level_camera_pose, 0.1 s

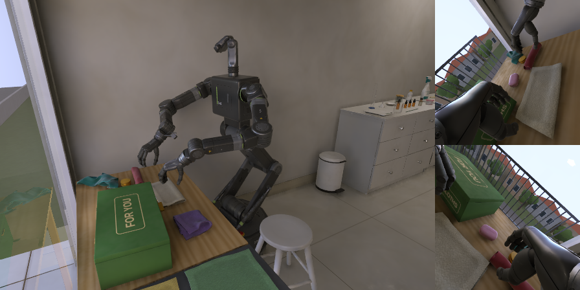R -377 585 1285, -13 98 -12, -71 -18 -69, 48, tips 14 15 125, 21 78 125, 4 78 125, -13 79 122, -28 81 109. L -223 585 1088, -14 99 3, 97 14 -22, 48, tips 15 -15 125, 21 -78 125, 4 -79 126, -13 -79 122, -28 -80 109. Base. Camera 1419, -1 35 94, 100 1 0
R406646571487598488429482431048t500500500i500500500m500500500r500500500l500500500 L444646522486599503597514478048t500500500i500500500m500500500r500500500l500500500 B500500500

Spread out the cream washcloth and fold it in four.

R404645571487598487429481432048m500499500r500499500 L443648525487599503594513469048i500499500m500501500l500499500
